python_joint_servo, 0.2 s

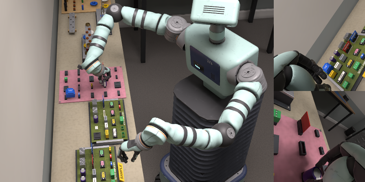R joints 91 79 -102 97 -110 117 -23, 406 -396 839, 0 0 -100, -96 -26 0, 15, tips 13 20 104, 13 59 105, 6 37 62. L joints 81 41 -23 60 101 -102 11, 681 200 1024, 0 0 -100, -71 70 0, 10, tips 13 -28 105, 18 -51 105, 4 -51 106. Torso joints 194. Base. Camera 1195 930 2160, -44 -59 -67, -80 60 0
right.servo_j([1.591, 1.370, -1.786, 1.688, -1.927, 2.048, -0.405])
right.gripper.move(0.015)
right.move_thumb(0.013, 0.020, 0.104)
right.move_index(0.013, 0.059, 0.105)
right.move_middle(0.006, 0.037, 0.062)
left.servo_j([1.414, 0.719, -0.409, 1.052, 1.770, -1.776, 0.189])
left.gripper.move(0.010)
left.move_thumb(0.013, -0.028, 0.105)
left.move_index(0.018, -0.051, 0.105)
left.move_middle(0.004, -0.051, 0.106)
torso.move(0.194)
base.move(0.000, 0.000, 0.000)

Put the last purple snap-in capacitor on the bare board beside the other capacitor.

right.servo_j([1.589, 1.371, -1.785, 1.689, -1.927, 2.045, -0.403])
right.gripper.move(0.011)
right.move_thumb(0.013, 0.023, 0.104)
right.move_index(0.013, 0.056, 0.105)
right.move_middle(0.006, 0.037, 0.063)
left.move_index(0.018, -0.051, 0.106)
